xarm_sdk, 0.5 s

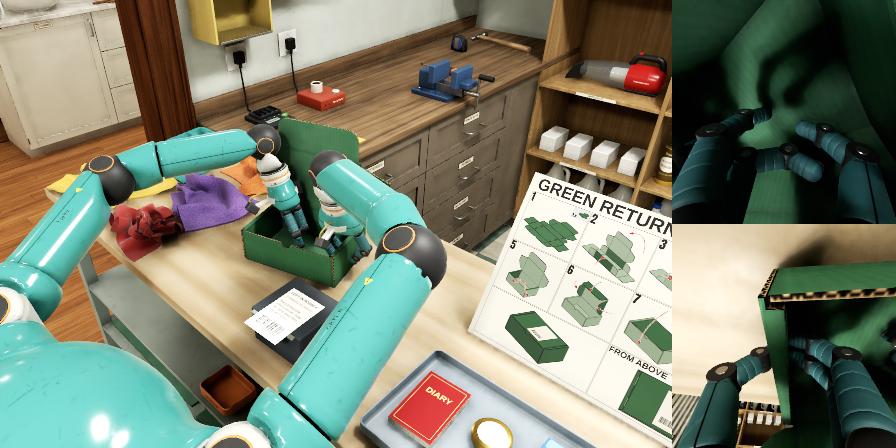R 640 -47 889, 26 -2 -97, -4 100 -3, 3, tips 0 -10 143, 12 10 144, -12 10 144. L 654 85 877, 5 -29 -96, 58 79 -20, 4, tips 0 21 139, 12 -21 146, -12 22 97. Base. Camera -128 -489 1555, 71 44 -55, 51 -86 -2
right.set_servo_cartesian([640.0, -46.8, 888.9, -178.3, 14.7, -177.4])
right.set_gripper_position(22)
right.move_thumb(0.0, -10.2, 143.3)
right.move_index(11.5, 10.2, 143.8)
right.move_middle(-11.5, 10.2, 144.0)
left.set_servo_cartesian([654.3, 85.4, 877.5, -167.9, 12.0, 146.4])
left.set_gripper_position(25)
left.move_thumb(0.0, 21.2, 138.6)
left.move_index(11.5, -21.0, 146.0)
left.move_middle(-11.5, 21.7, 97.5)
base.move(0.0, 0.0, 0.0)

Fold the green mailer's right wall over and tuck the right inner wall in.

right.set_servo_cartesian([642.9, -75.0, 886.7, -178.1, 14.2, -177.4])
right.set_gripper_position(0)
right.move_thumb(0.0, 12.4, 130.1)
right.move_index(11.5, -3.1, 138.2)
right.move_middle(-11.5, -4.6, 138.1)
left.set_servo_cartesian([656.5, 55.7, 874.2, -168.6, 11.6, 146.3])
left.set_gripper_position(51)
left.move_thumb(0.0, 22.2, 139.6)
left.move_index(11.5, -25.9, 148.9)
left.move_middle(-11.5, 22.2, 97.7)
base.move(0.1, 0.2, 0.0)
